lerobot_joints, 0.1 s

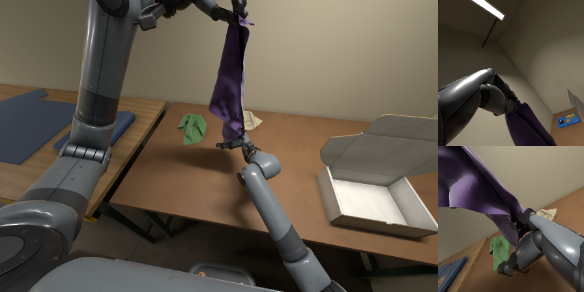R joints 5 7 -33 107 9 -31 78, 580 60 156, 25 92 -31, 97 -26 0, 65, tips 17 5 124, 27 88 125, 6 83 125, -16 87 121. L joints 50 40 -3 115 90 -55 -7, 562 35 557, 31 -76 -58, -22 53 -82, 0, tips 15 -37 125, 24 -51 125, 6 -51 126, -13 -48 121. Torso joints 713. Base. Head 9 49. Camera 127 12 625, 65 10 -75, 15 -99 0
{"right_j1.pos": 4.8, "right_j2.pos": 6.7, "right_j3.pos": -32.6, "right_j4.pos": 106.8, "right_j5.pos": 9.2, "right_j6.pos": -30.9, "right_j7.pos": 78.2, "right_grip.pos": 67, "right_thumb_x.pos": 16.9, "right_thumb_y.pos": 4.5, "right_thumb_z.pos": 124.0, "right_index_x.pos": 27.4, "right_index_y.pos": 88.5, "right_index_z.pos": 125.1, "right_middle_x.pos": 5.6, "right_middle_y.pos": 82.6, "right_middle_z.pos": 124.7, "right_ring_x.pos": -16.2, "right_ring_y.pos": 87.0, "right_ring_z.pos": 121.4, "left_j1.pos": 49.8, "left_j2.pos": 39.6, "left_j3.pos": -2.8, "left_j4.pos": 115.1, "left_j5.pos": 90.3, "left_j6.pos": -54.9, "left_j7.pos": -6.5, "left_grip.pos": 0, "left_thumb_x.pos": 15.5, "left_thumb_y.pos": -36.9, "left_thumb_z.pos": 124.9, "left_index_x.pos": 23.8, "left_index_y.pos": -51.4, "left_index_z.pos": 125.2, "left_middle_x.pos": 5.6, "left_middle_y.pos": -51.2, "left_middle_z.pos": 125.7, "left_ring_x.pos": -12.6, "left_ring_y.pos": -47.8, "left_ring_z.pos": 121.0, "t1.pos": 712.6, "forward.pos": 0.0, "left.pos": 0.0, "turn_left.pos": 0.0, "pan.pos": 8.6, "tilt.pos": 48.8}

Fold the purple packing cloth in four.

{"right_j1.pos": 4.8, "right_j2.pos": 6.7, "right_j3.pos": -32.6, "right_j4.pos": 106.8, "right_j5.pos": 9.2, "right_j6.pos": -30.9, "right_j7.pos": 78.2, "right_grip.pos": 61, "right_thumb_x.pos": 16.9, "right_thumb_y.pos": 6.7, "right_thumb_z.pos": 124.1, "right_index_x.pos": 27.4, "right_index_y.pos": 85.5, "right_index_z.pos": 125.1, "right_middle_x.pos": 5.6, "right_middle_y.pos": 77.6, "right_middle_z.pos": 124.7, "right_ring_x.pos": -16.2, "right_ring_y.pos": 83.0, "right_ring_z.pos": 121.4, "left_j1.pos": 49.8, "left_j2.pos": 39.6, "left_j3.pos": -2.8, "left_j4.pos": 115.1, "left_j5.pos": 90.3, "left_j6.pos": -55.0, "left_j7.pos": -6.5, "left_grip.pos": 0, "left_thumb_x.pos": 19.1, "left_thumb_y.pos": -62.2, "left_thumb_z.pos": 115.4, "left_index_x.pos": 22.8, "left_index_y.pos": -37.9, "left_index_z.pos": 119.9, "left_middle_x.pos": 5.6, "left_middle_y.pos": -43.4, "left_middle_z.pos": 121.8, "left_ring_x.pos": -13.1, "left_ring_y.pos": -48.3, "left_ring_z.pos": 121.0, "t1.pos": 712.6, "forward.pos": 0.0, "left.pos": 0.0, "turn_left.pos": 0.0, "pan.pos": 8.7, "tilt.pos": 48.8}
